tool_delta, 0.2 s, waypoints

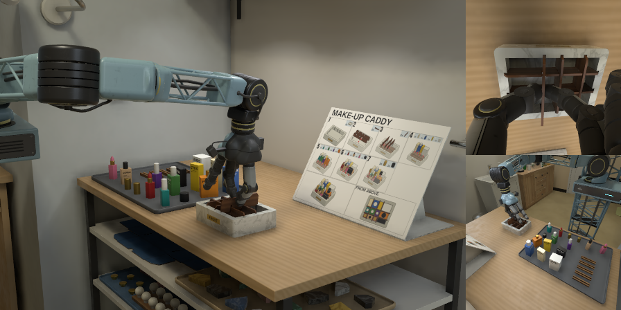R 8 461 1526, -8 99 12, -54 -14 83, 0, tips 0 -12 175, 30 101 174, 0 9 177, -30 95 176. Camera 544, 0 22 97, 100 1 0

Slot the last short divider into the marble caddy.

R500504505508501497500t500511495i500506497m500483491r500500500
